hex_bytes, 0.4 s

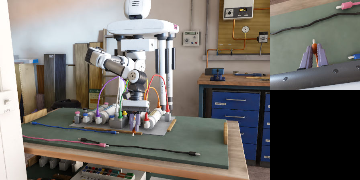R -12 359 1019, -9 94 -33, -96 1 28, 13. Base. Camera 429, 0 18 98, 100 2 0

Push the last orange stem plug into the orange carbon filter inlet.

71D91B6A67B04A3959FF2800800800
